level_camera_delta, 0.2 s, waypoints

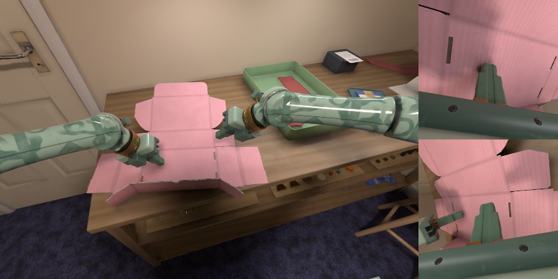R 33 430 401, -61 74 27, 79 60 15, 0. L -158 501 351, 43 88 20, 89 -44 5, 0. Base. Head -11 48. Camera 1319, 0 75 66, 100 0 0

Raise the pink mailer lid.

R545489537525511520500 L501504499500500500500 B500500500
